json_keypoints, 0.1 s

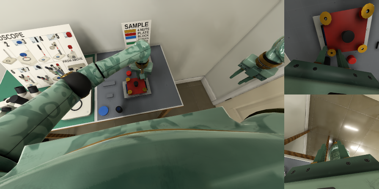R 301 -553 139, 1 0 -100, -87 -49 -1, 37. L 460 -77 58, -1 -1 -100, 38 93 -1, 33. Base. Camera 122 -12 575, 39 -8 -92, -19 -98 0
{"right": {"points": [299.5, -553.0, 258.6, 326.0, -539.4, 138.9, 276.4, -567.0, 138.2]}, "left": {"points": [460.9, -76.0, 177.7, 470.0, -52.2, 57.5, 450.2, -101.1, 57.9]}, "base": [0.0, 0.0, 0.000]}

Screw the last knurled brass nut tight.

{"right": {"points": [299.3, -552.8, 258.8, 325.8, -539.2, 139.1, 276.3, -566.9, 138.5]}, "left": {"points": [461.2, -76.0, 177.3, 458.2, -49.6, 57.3, 463.2, -102.2, 57.3]}, "base": [0.0, -0.1, 0.000]}
